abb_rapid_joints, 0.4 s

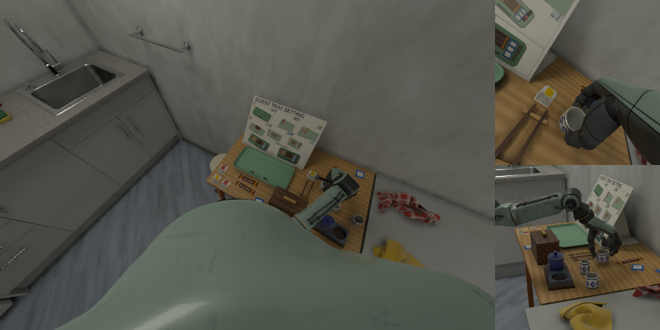R joints 64 15 90 12 -70 -20, 390 -506 47, 0 0 -100, 71 -70 0, 50, tips 20 19 149, 31 89 150, 8 89 150, -13 50 72. Torso joints 673. Base. Camera 98 -13 858, 51 -10 -85, -18 -98 0
MoveAbsJ [64.3,14.9,90.2,12.3,-70.1,-20.1], vmax, fine, tool0;
g_MoveTo 50.2;
Set_thumb [19.6,19.3,148.7];
Set_index [30.6,88.6,150.1];
Set_middle [8.2,88.7,149.6];
Set_ring [-13.4,49.9,71.9];
Set_torso [673.3];
Set_base [0.0,0.0,0.0];

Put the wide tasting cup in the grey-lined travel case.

MoveAbsJ [70.2,13.6,100.5,15.2,-80.2,-23.5], vmax, fine, tool0;
g_MoveTo 35.3;
Set_thumb [20.1,24.8,148.1];
Set_index [30.5,85.3,149.4];
Set_middle [8.2,86.7,149.1];
Set_ring [-13.3,49.4,72.2];
Set_base [0.1,0.0,0.0];
